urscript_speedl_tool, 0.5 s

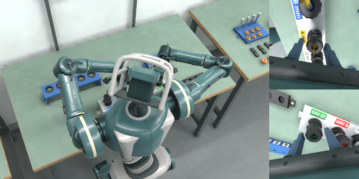R 224 1368 1037, 0 100 0, -50 0 -87, 53. L 5 1367 925, 0 100 0, -12 0 99, 52. Base. Camera 2307, 5 82 57, 100 -6 0

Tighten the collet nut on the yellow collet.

speedl(in_tool([0.000, 0.000, 0.000, 0.00, 0.00, 0.00]), a=5) # right
rq_move(182) # right
speedl(in_tool([0.000, 0.000, 0.000, 0.00, 0.00, 0.00]), a=5) # left
rq_move(181) # left
set_base([0.000, 0.000, 0.000])
